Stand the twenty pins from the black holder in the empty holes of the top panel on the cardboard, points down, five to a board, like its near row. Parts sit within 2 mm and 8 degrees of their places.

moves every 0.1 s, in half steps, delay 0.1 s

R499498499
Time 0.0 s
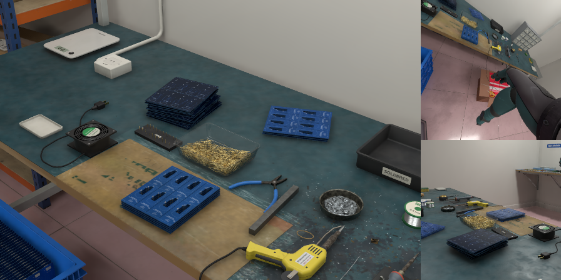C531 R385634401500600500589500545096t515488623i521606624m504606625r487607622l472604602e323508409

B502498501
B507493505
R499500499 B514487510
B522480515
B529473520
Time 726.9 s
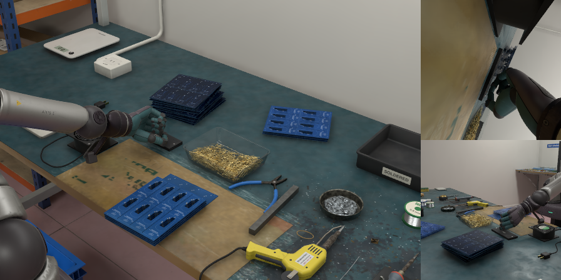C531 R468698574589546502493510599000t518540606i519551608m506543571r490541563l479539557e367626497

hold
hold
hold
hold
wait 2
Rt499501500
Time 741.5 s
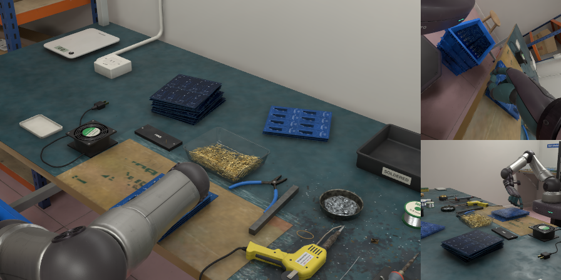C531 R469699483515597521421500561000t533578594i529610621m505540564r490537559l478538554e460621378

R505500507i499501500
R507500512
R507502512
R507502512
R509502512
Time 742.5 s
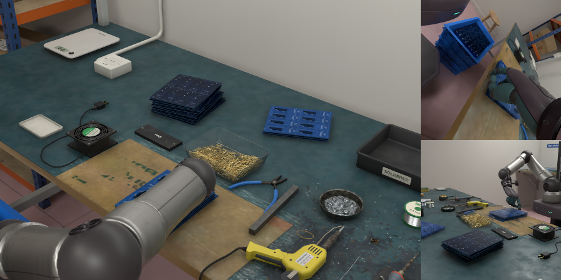C531 R472699487515597521421499561000t533578594i529610621m505540564r490537559l478538554e464621382

hold
Ri499499501
hold
hold
R501500504
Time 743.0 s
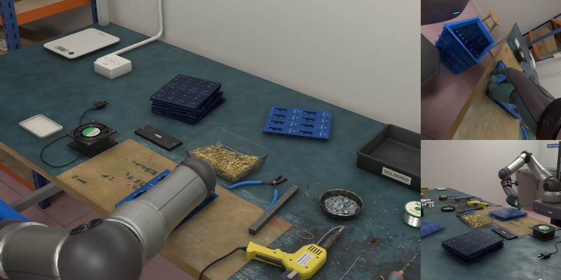C531 R472699487515597521421499561000t533578594i529610622m505540564r490537559l478538554e464621382

R505500507i499500500
R506500510
R506500510
R506500510i498500500
R505500509
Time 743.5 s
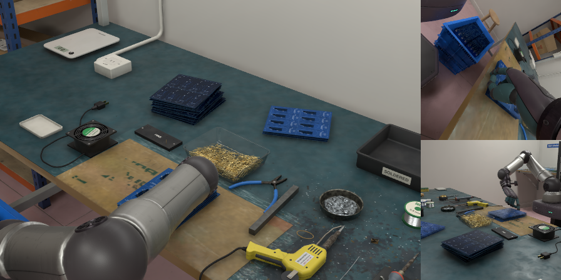C531 R473699489515597521421499561000t533578594i529610622m505540564r490537559l478538554e466621384

R505500509
R505500509
Ri499500499
R501500504
Ri499499500
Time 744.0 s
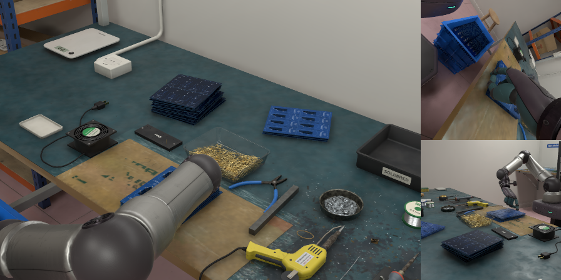C531 R474699490515597521421499561000t533578594i528611621m505540564r490537559l478538554e467621385

Ri499498501
hold
hold
R501498502
R501496504i500499500
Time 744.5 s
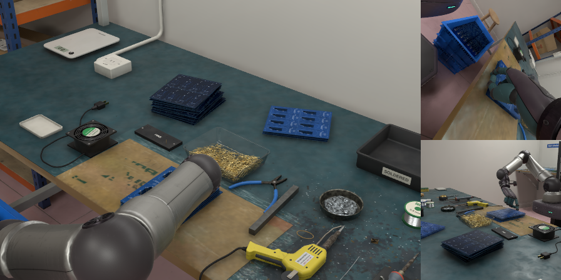C531 R474699490515597521421499561000t533578594i528610621m505540564r490537559l478538554e467621385

R502496506
R502498506
Ri499499501
R501500502i499499501
hold
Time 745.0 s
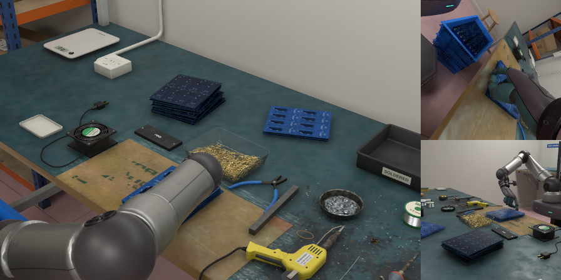C531 R475699491515597521421499561000t533578594i529609622m505540564r490537559l478538554e468621386

Ri499500500
Ri499501500
hold
hold
R497500499
R497500497
R495502498
R496504500
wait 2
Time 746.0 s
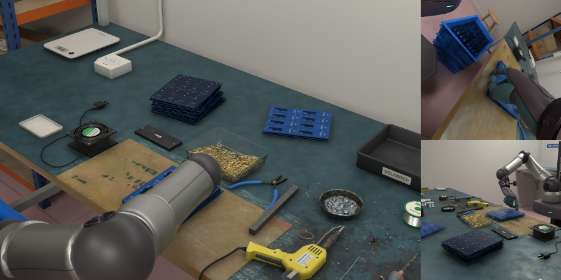C531 R474699491515597521421499561000t533578594i528610622m505540564r490537559l478538554e468621386

R500502500
Ri501500499
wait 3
Ri501498501
R501498502
R501496504
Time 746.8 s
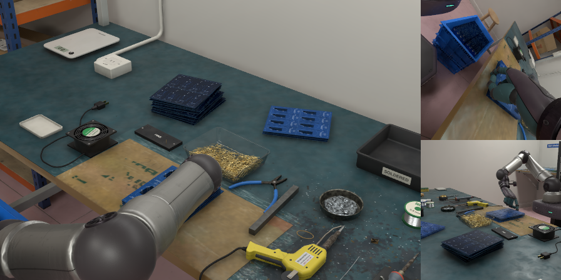C531 R475699491515597521421499561000t533578594i529610621m505540564r490537559l478538554e468622386

R502496506
R502494506
R502494506i499500501
hold
Ri498500500
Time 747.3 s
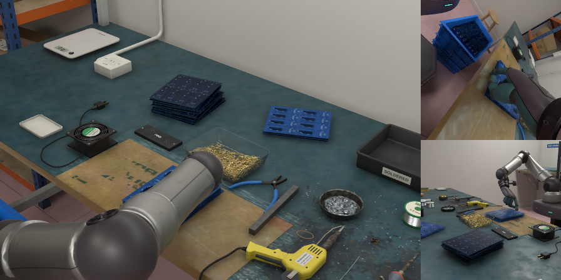C531 R475698492515597521421500561000t533578594i530609622m505540564r490537559l478538554e469621387

Ri498501500
hold
hold
Ri498499500
hold
R497498497
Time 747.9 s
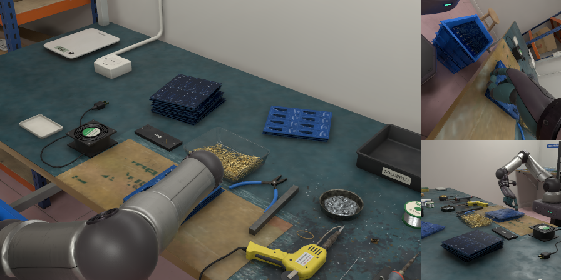C531 R475698492515597521421500561000t533578594i529609622m505540564r490537559l478538554e469621387

R496494495500502500500i499501499
R495486493499504498500
R494474496497508499500i500501499
R496456500493512498500i501500500
R503440507491518499500
